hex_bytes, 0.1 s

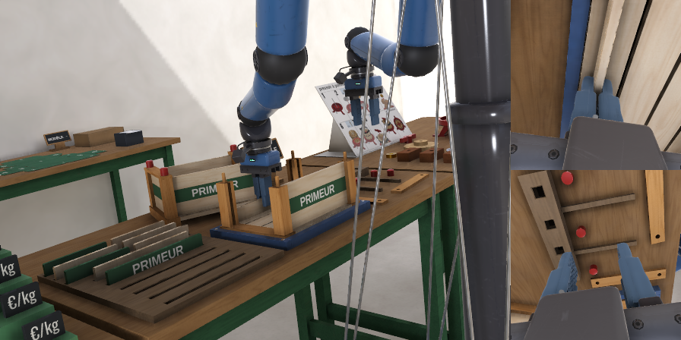R 289 215 1623, 0 100 0, 74 0 -67, 46. L -21 347 1378, 0 100 0, 74 0 -68, 7. Base. Camera 383, -2 19 98, 99 13 0

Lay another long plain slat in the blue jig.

8008008008008008008298028057FE800800800A42800800800
